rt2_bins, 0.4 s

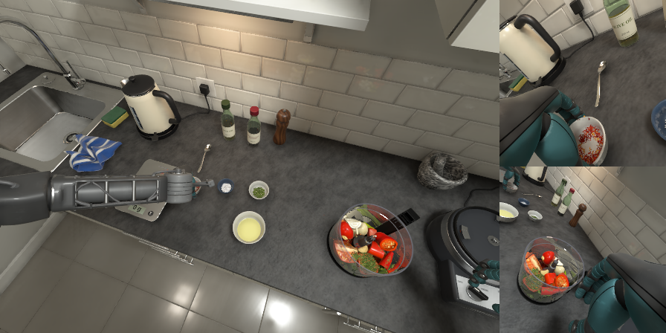R 302 -443 248, 0 0 -100, 91 42 0, 31, tips 15 24 125, 24 70 126, 6 70 126, -10 40 66. L 543 265 36, -1 1 -100, -87 -49 0, 64, tips 15 -10 124, 23 -93 127, 6 -84 125, -10 -43 56. Base. Head 8 58. Camera 228 10 723, 53 7 -85, 14 -99 0

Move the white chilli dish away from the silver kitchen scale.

0 128 128 128 128 128 128 171 128 128 128 128 128 128 128 128 128 128 128 128 128 128 124 128 128 128 125 128 128 128 128 128 128 128 128 128 128 128 128 128 128 128 128 128
